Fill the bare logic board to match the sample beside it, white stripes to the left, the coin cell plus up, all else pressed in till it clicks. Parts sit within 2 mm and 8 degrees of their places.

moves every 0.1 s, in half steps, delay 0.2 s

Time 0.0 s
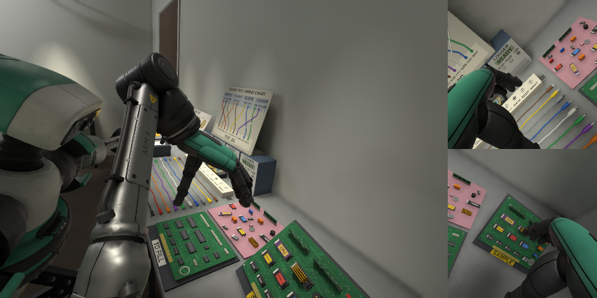C519 R495555331500600501596500526096t515488623i521606624m504606625r487607622l472604602e477558255 L462560427500600500404500473096t515512623i521394624m504394625r487393622l472396602e398571465

hold
Rm500498500
Ri498500500m500481499r500489501l500498501
Ri496500500m500456485r500458494l502476507
Ri495500500m502444462r502436467l506446496
Rm502458456r503448447l507438468
Ri498500500m502481468r502475456l504461454
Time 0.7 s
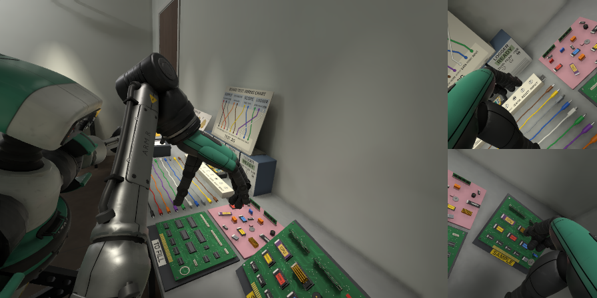C519 R495555331500600501596500526081t515488623i518606624m504562610r488564615l474578609e477558255 L462560427500600500404500473096t515512623i521394624m504394625r487393622l472396602e398571465

Rl502488462
Rm500499493
Rm500500495r500501495l501501494
R498496500r500500498l500500498 L498496500
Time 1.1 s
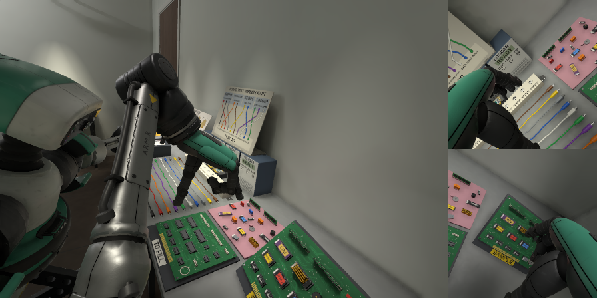C519 R495555331500600501596500526071t515488623i516605624m506543579r490539571l478539563e477558255 L462560427500600500404500473096t515512623i521394624m504394625r487393622l472396602e398571465

R498486498r500500498e496488499 L498486498e500490498
R496474499r500500498e491476498 L498474498e497478494
R496462499502500498500r500500498e487466498 L496462499500500498500e491466494
R496458499r500501499e488464500 L494458499e487458494
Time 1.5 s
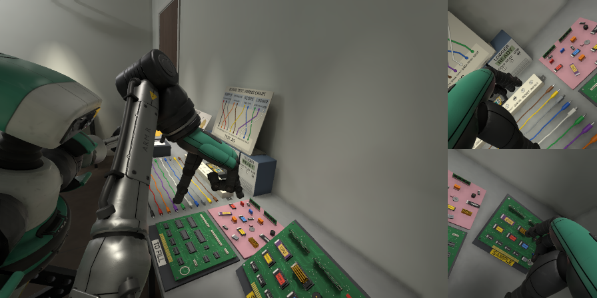C519 R495553330500600500596500526072t515488623i516605624m506544574r490539568l478539560e476557255 L462558427500600500404500474096t515512623i521394624m504394625r487393622l472396602e399571464

R498452498r500501499e489462506 L496452499e493456493
R498446500e489456508 L500446500e498452490
R500452500e487456505 L502452500502500500500e492452491
R500456498e486458501 L500456500e486452492
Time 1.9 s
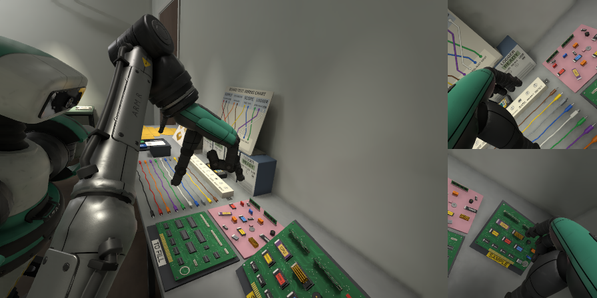C519 R494541330501600501596499526072t515488623i516605624m506544574r490540566l478539560e473547256 L461547427500600500404500474096t515512623i521394624m504394625r487393622l472396602e397560462

R498454500500500498500e486456501 L498452500e486452492
R498454500e486454501 L500452500e487452494
R500460500e486458501 L500460500e487456494
R502460500e488460500 L500460500e489458494
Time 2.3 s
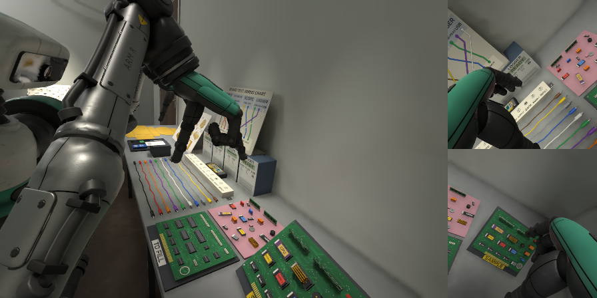C519 R494531330502600501596498526072t515488623i516605624m506544574r490540566l478539560e470537256 L461537427501600500404501474096t515512623i521394624m504394625r487393622l472396602e395549461

R502460500e488460500 L500458500e489458494
R500458500e488460500 L500458500e491456494
R500456500e488458502 L500456500e493456493
R500458500e488458502 L500458500e491456494
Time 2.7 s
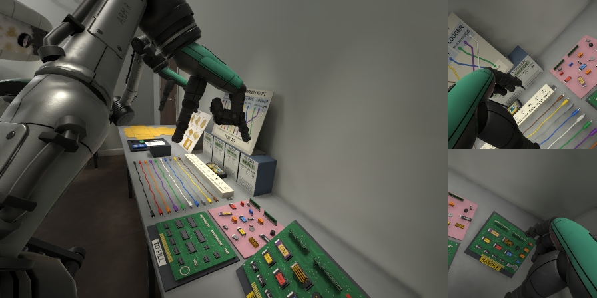C519 R494524330501600501596498526072t515488623i516605624m506544574r490540566l478539560e468531256 L461529427500600500404501473096t515512623i521394624m504394625r487393622l472396602e393542460

R500460500e488460502 L502458500e491456494
R500456500500500500500e489456504 L502456500e493454493
R500452500e491456504 L500452500e495454493
R502456500e491458504 L500456500e495456495
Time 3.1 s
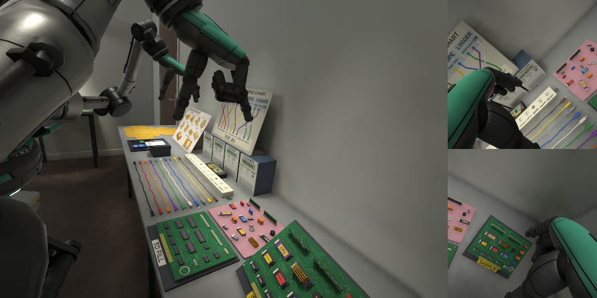C519 R494514330501600501596498526072t515488623i516605624m506544574r490540566l478539560e465520257 L462519427501600501404501474096t515512623i521394624m504394625r487393622l472396602e392530458

R502460500e493464503 L500460500e495460495
R502464500e493466503 L502464500e495462495
R500462500e493464505 L502460500498500500500e497462494
R500462500500500502500e493464505 L502462500e497462494
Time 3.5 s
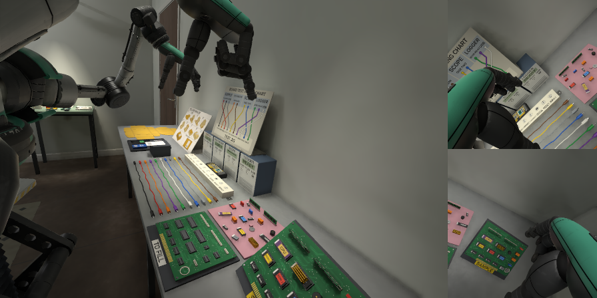C519 R495505330501600501596499526072t515488623i516605624m506544574r490540566l478539560e463512258 L462510427500600501404501473096t515512623i521394624m504394625r487393622l472396602e391522457

R500462500e495464505 L500462500e497462494
R502464500e495468507 L500464500e497466494
R502472500e495474505 L500472500e495468495
R502482500e495482505 L502480500e495476497
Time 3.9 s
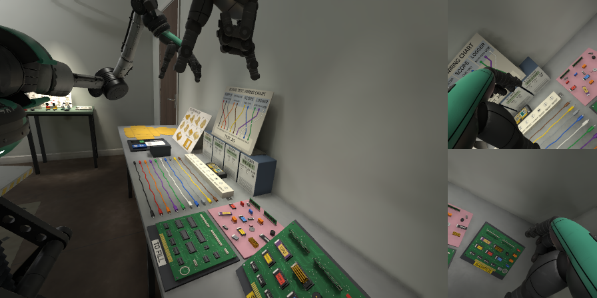C519 R495497330500600501596500526072t515488623i516605624m506544574r490540566l478539560e462505259 L462502427500600500404500473096t515512623i521394624m504394625r487393622l472396602e390514456

R500492500e499496506
R500498500498500500500 L500498500
L500498502500500502500
hold
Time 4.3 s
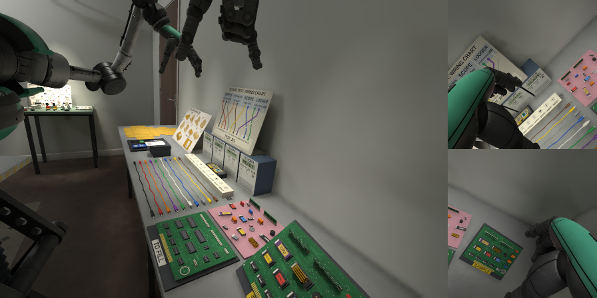C519 R495495330500600501596500526072t515488623i516605624m506544574r490540566l478539560e462503259 L462500427500600500404500473096t515512623i521394624m504394625r487393622l472396602e389511455

hold
hold
B503501504
B509505512
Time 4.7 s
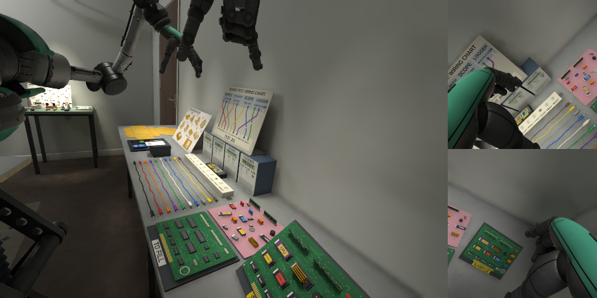C519 R495495330500600500596500526072t515488623i516605624m506544574r490540566l478539560e462503260 L462500427499600500404499473096t515512623i521394624m504394625r487393622l472396602e390511455

L502500502 B517509522
B524513532
B530517541
B534520547
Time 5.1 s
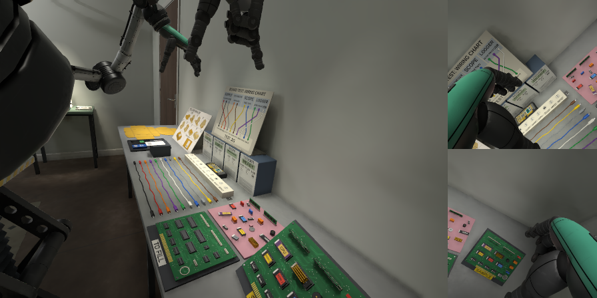C519 R500494342500600501595499532072t515488623i516605624m506544574r490540566l478539560e471503270 L461500436500600500405500468096t515512623i521394624m504394625r487393622l472396602e388511461

B536521550
B536521550
B534520548
B531517543
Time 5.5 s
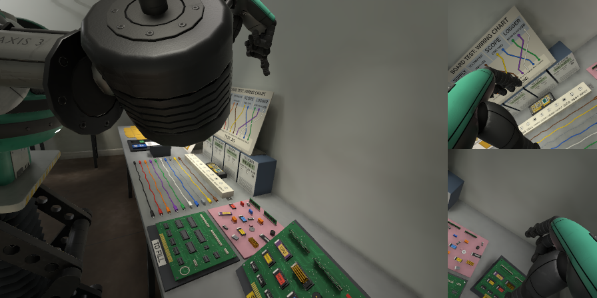C519 R509495374500600500589500545072t515488623i516605624m506544574r490540566l478539560e491503298 L458500462499600500411499455096t515512623i521394624m504394625r487393622l472396602e381511474

B526514535
B519511526
B511506515
hold
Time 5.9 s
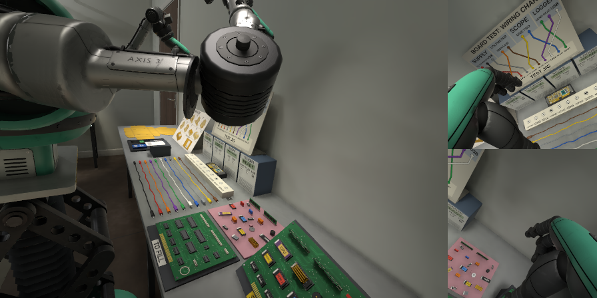C519 R513495396500600500584500554072t515488623i516605624m506544574r490540566l478539560e501503316 L453500479499600499416499446096t515512623i521394624m504394625r487393622l472396602e376511482

hold
hold
hold
hold
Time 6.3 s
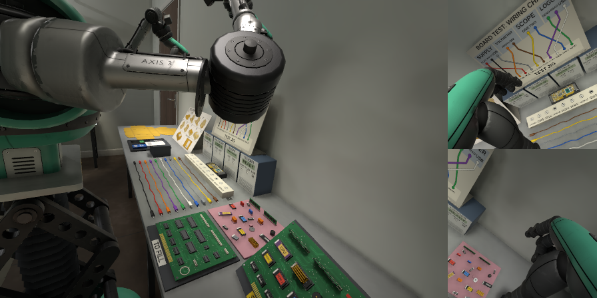C519 R513494398500600500583500555072t515488623i516605624m506544574r490540566l478539560e503503322 L452500480500600500417499445096t515512623i521394624m504394625r487393622l472396602e374511484

hold
hold
hold
hold
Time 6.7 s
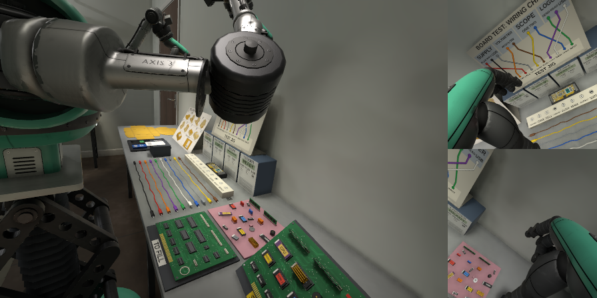C519 R513495399500600500583500555072t515488623i516605624m506544574r490540566l478539560e503503322 L452500481499600499417499445096t515512623i521394624m504394625r487393622l472396602e374511484

hold
R501516494t500502501i500498501e499500484
R500536488498500502500t500507501i499493501e498500460
R500554478497500505500t500512501i499489501e497504440
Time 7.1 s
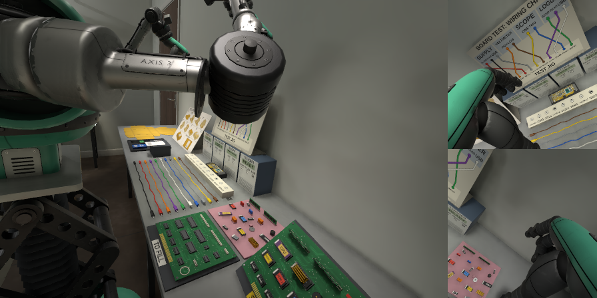C519 R513495399500600500583500555072t515488623i516605624m506544574r490540566l478539560e503503321 L452500480499600500417499445096t515512623i521394624m504394625r487393622l472396602e374511484

R500566469497500507500t500514501i500488501e492504428
R499582464497500507500i500487500e487510423
R499592462495500507500i500488500e483522424
R498598460495498507500t500503498i500495500
